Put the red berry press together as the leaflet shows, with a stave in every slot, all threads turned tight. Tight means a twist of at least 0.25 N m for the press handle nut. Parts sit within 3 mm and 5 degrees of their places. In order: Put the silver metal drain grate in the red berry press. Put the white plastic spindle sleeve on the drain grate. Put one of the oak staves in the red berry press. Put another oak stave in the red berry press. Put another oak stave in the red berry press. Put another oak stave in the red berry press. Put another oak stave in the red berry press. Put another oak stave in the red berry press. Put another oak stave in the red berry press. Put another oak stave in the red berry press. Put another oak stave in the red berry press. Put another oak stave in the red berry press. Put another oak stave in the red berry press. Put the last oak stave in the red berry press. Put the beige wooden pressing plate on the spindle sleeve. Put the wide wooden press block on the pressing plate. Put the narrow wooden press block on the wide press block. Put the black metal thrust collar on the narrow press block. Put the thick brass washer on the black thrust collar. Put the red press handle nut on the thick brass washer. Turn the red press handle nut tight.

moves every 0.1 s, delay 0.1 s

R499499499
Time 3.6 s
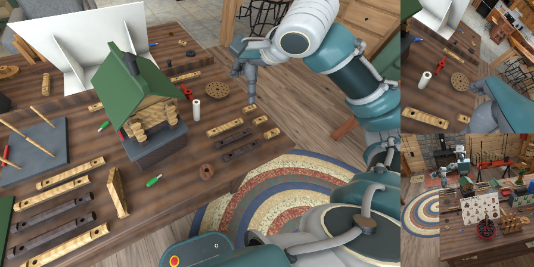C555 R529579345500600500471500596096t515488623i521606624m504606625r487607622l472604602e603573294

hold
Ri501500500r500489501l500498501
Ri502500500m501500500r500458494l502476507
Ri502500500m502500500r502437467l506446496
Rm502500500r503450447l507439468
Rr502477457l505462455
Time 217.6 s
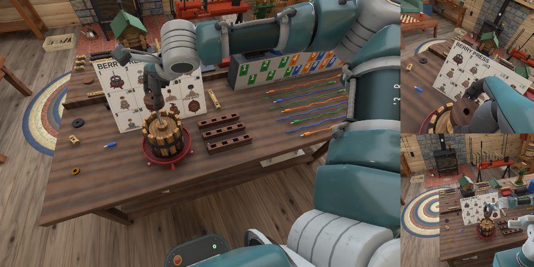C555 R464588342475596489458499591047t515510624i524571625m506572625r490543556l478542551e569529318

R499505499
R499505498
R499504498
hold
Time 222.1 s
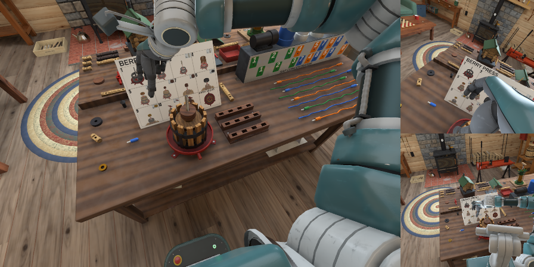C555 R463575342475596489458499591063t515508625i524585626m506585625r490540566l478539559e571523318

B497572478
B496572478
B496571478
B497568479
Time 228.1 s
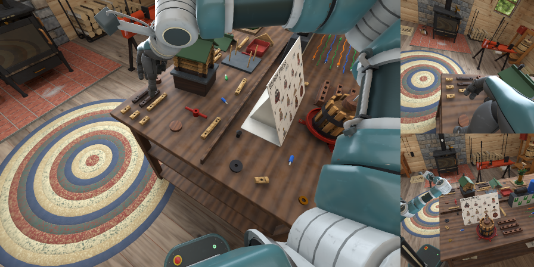C555 R464575342475596489458499591063t515508625i524585626m506585625r490540566l478539559e572523314

B557541479
B557540479
B556540480
B555539481
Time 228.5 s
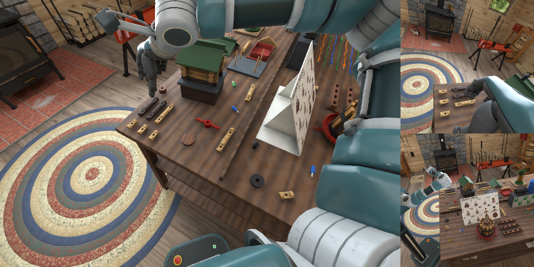C555 R464575342475596489458499591063t515508625i524585626m506585625r490540566l478539559e572523314

B552537481
B550535482
B547534483
B544532484
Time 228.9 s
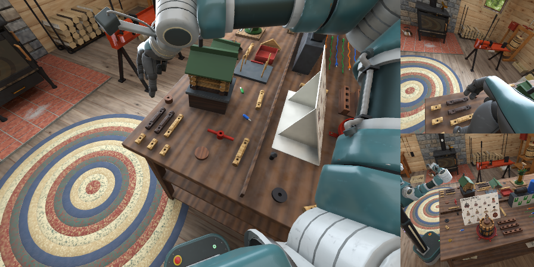C555 R464575342475596489458499591063t515508625i524585626m506585625r490540566l478539559e572523314

B540529485
B536526487
B532523489
B528520490
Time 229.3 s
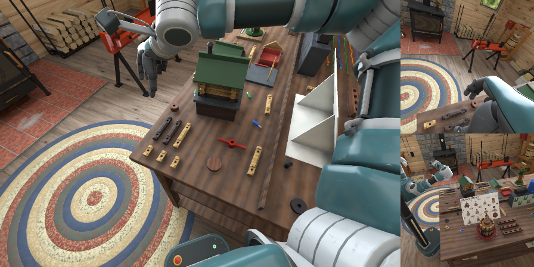C555 R464575342475596489458499591063t515508625i524585626m506585625r490540566l478539559e571523314

B524517491
B519514493
B513510495
B508506497
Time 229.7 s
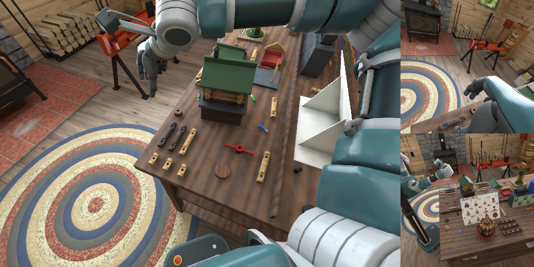C555 R464575342475596489458500591063t515508625i524585626m506585625r490540566l478539559e571523315

hold
hold
hold
hold
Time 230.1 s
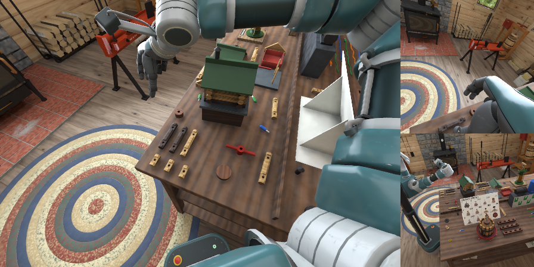C555 R464575342475596489458499591063t515508625i524585626m506585625r490540566l478539559e570523315

hold
R500511506500501499500t500502500i499498500m500498500
R502522514501502497500i499499500
R503532521501503496500t500510500i499495500m500495499r500500498l501500499
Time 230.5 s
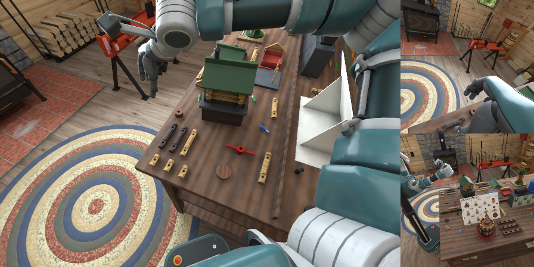C555 R464578344476597489459500591061t515508625i524584626m506584625r490540566l478539559e569524316

R504537524502503496500t500501500i500499500m500499500r500500501l501500500
R504540526502503496500t500508499i500495499m500496499r500500499l500500499e491514508
R504541526502503495500t500497500i501501500m500501500r500500501l500500501
R504540527502503495500
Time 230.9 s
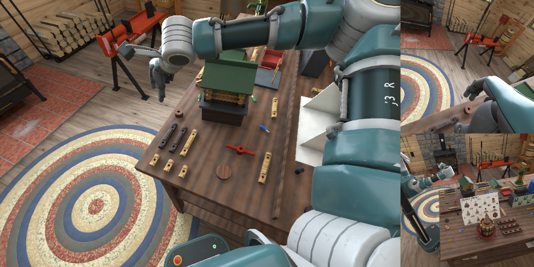C555 R466593355482598492463500593051t515515624i523580625m506581625r490540565l479539559e566529319

R504541526502503495500
R505541527502504496500i500501500
R504540526502504496500e485518508
R504540526502504495500e482519508
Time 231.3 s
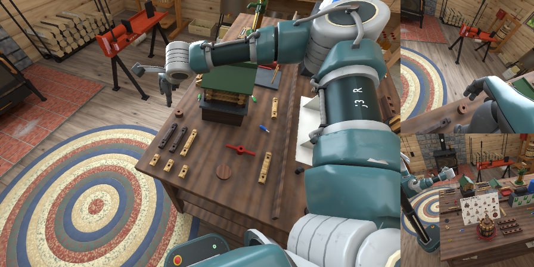C555 R468611367488599495467501594057t515511625i524583625m506582625r490540566l479539560e561537323

R504539527502503495500e482519507
R505541527502503495500e480523507
R505540527502503496500e480524506
R504540526502503496500e478524505
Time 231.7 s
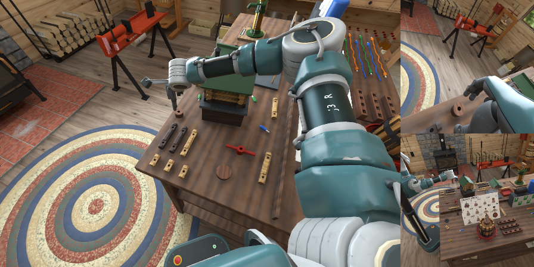C555 R471628379495600497472501596057t515511625i524583625m506582625r490540566l479539560e553545326

R504538524502503496500
R503532517502503496500
R501524509
R500512502
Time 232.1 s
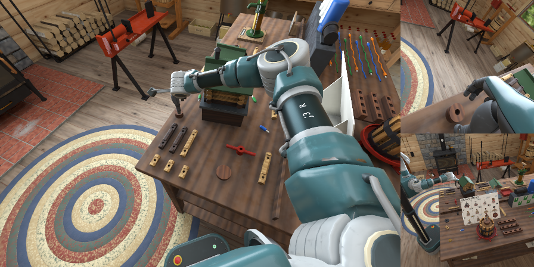C555 R473644388500600499475501597057t515511625i524583625m506582625r490540566l479539560e545555328

R500504499
hold
hold
hold
R499505498501501500500
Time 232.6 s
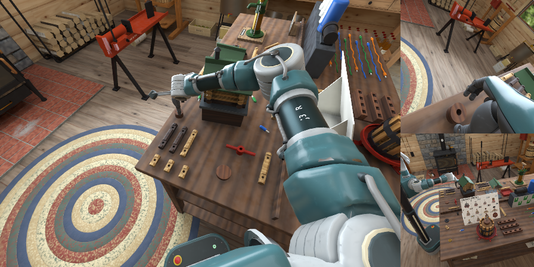C555 R473646388500600499476501597057t515511625i524583625m506582625r490540566l479539560e544558328

R499512498
R499515497
R499514498t500503500i500497500m500498500
R500512499t500505500i500495500m500495500
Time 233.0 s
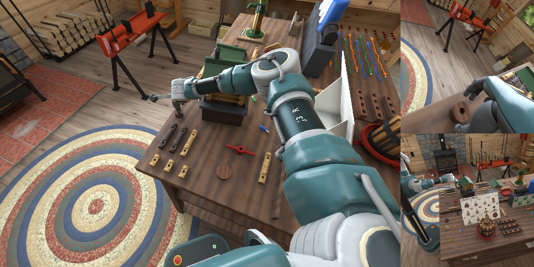C555 R473650388500600500476500597057t515511625i524583625m506582625r490540566l479539560e543561328

R500510499i500495500
R500505499t500504500i500495500m500495500
Rt500504500i500495500m500496500
R500500498t500504500i500495500m500496500
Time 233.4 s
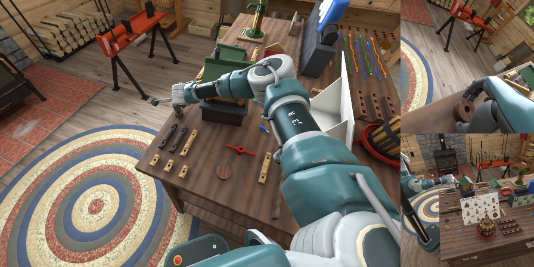C555 R473654388500600500476500597047t515516625i524577625m506577625r490540566l479539560e542564327

Rt500504500i500495500m500496500
Rt500505500i500495500m500496500
Rt500505500i500495500m500496500
Rt500500499i500497500m500496501
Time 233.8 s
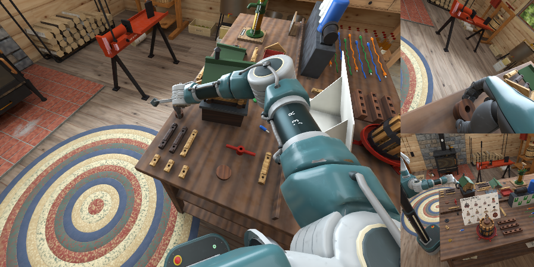C555 R473654388500600500476500597037t515520625i524571626m506572625r490540566l479539560e542564328

Rt500504499m500499500
Rt501513497i499495498m500496498r500501498l500500498
Rt501521496i499492498m500493497r500500497
Rt502521495i498490498m500492497r500500497l501500497
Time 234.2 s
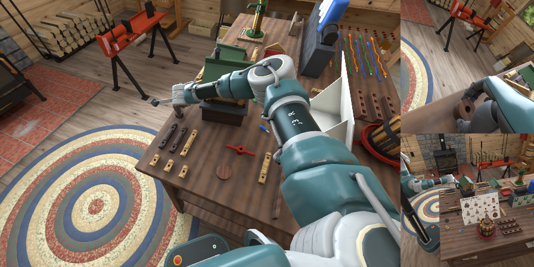C555 R473654388500600500476500597033t515522624i524569625m506571625r490540565l479539559e542564328

Ri498490498m500491497r500500497
Ri498489497m500490497r500500497l501501497
R500499498r500500497
Rr500500497l500500498
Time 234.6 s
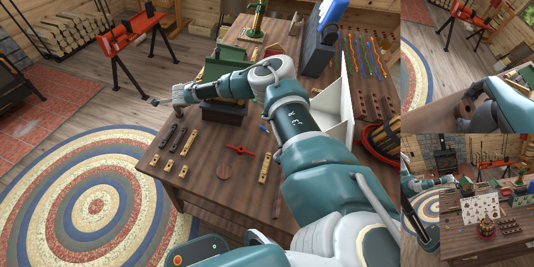C555 R473654388500600500476500597032t515523624i524569625m506571625r490540561l479540556e542564328

Rr500501497l500500498
hold
Rt501520495r500501498l500501498
R499492499e498493501
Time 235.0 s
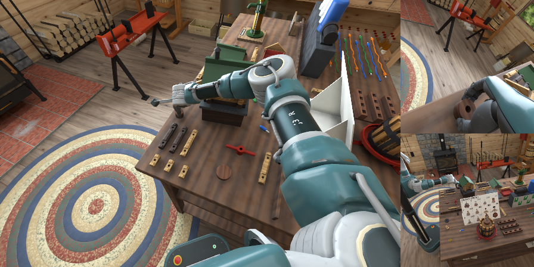C555 R473654388500600500476500597032t515523624i524569625m506571625r490541558l479540553e542564327

R499480499
R499466499r499501499l500501499
R500457498500500499500
R500452496
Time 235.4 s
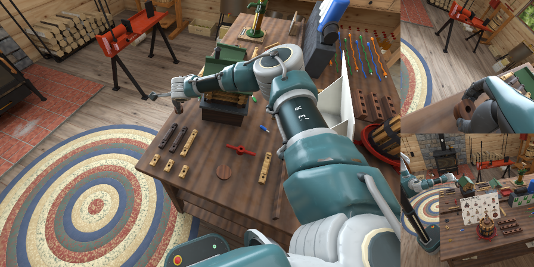C555 R473644388500600500476500597032t515523624i524569625m506571625r490542557l478541552e544558328

R502451493t502520495r500501499l500500499e512470498
R506457485e518472496
R511465473e524475494
R515475463e529480492
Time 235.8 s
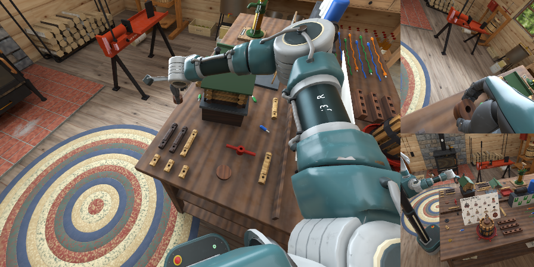C555 R475626384501600500476500597032t515523624i524569625m506571625r490543556l478542551e550546327

R518483458e530485491
R519489456e528491491
R518491456e528492490
R515491461e523494491
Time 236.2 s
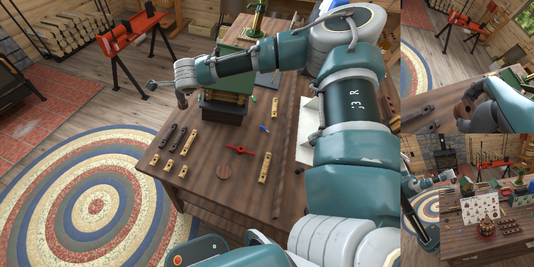C555 R482619367501600501476499597032t515523624i524569625m506571625r490543556l478542551e562539323

R512493469e517497493
R507496481e512496495
R503499491
hold
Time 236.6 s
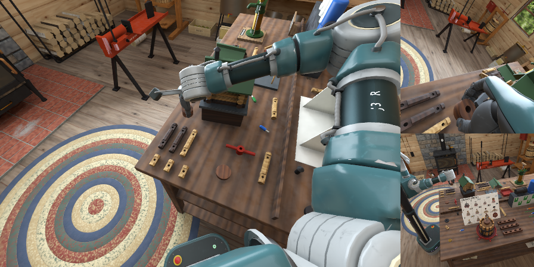C555 R487616356501600501476500597032t515523624i524569625m506571625r490543556l478542551e570537320

hold
hold
B498498499
B492492497
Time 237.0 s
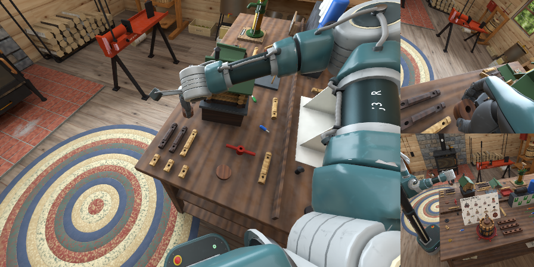C555 R487616356501600500476500597032t515523624i524569625m506571625r490543556l478542551e570537320

B484483493
B475475489
B467467485
B460461482
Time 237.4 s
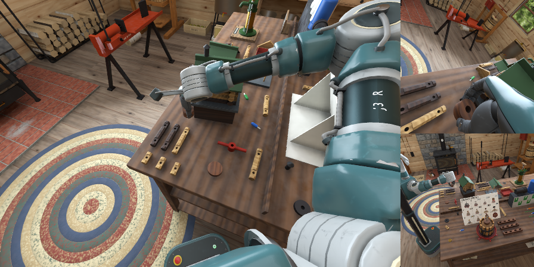C555 R488616355501600500476500597032t515523624i524569625m506571625r490543556l478542551e569537321

B456457481
B453455479
B452453479
B452453479
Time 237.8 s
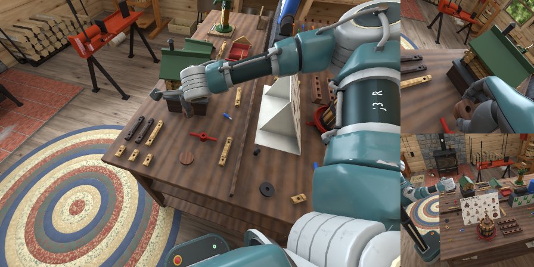C555 R487616356501600500476500597032t515523624i524569625m506571625r490543556l478542551e566537322

B454455480
B458460482
B464465484
B471471487
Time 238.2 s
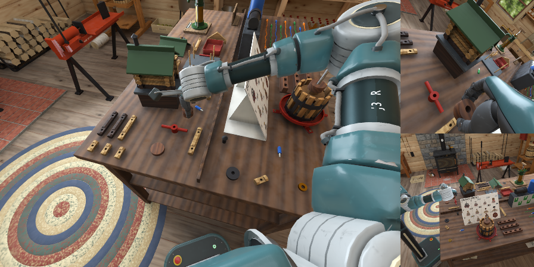C555 R486616356501600500476500597032t515523624i524569625m506571625r490543556l478542551e566537322

B478478490
B487487494
B495495498
hold
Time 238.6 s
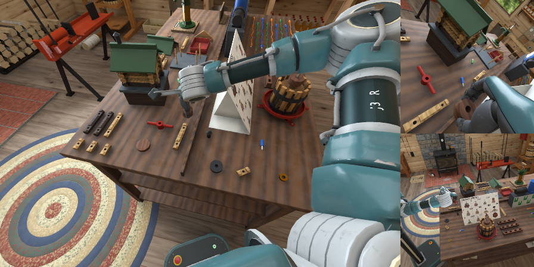C555 R486616357501600500476500597032t515523624i524569625m506571625r490543556l478542551e567537321

hold
hold
hold
hold
